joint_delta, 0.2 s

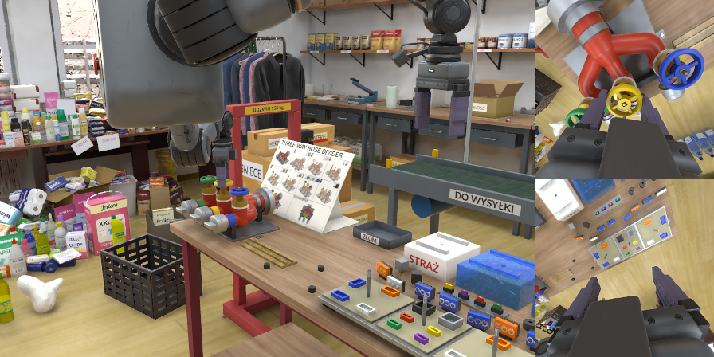R joints 115 15 -113 86 -76 26 160, 529 -78 453, 0 0 -100, 0 -100 0, 94. L joints 14 22 66 72 -28 -99 -66, 289 713 170, 0 -1 -100, -43 -90 1, 60. Torso joints 657. Base. Camera -109 -877 606, 32 91 -25, 94 -34 -2

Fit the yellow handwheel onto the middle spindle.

L496502496489501514502490 B500500500
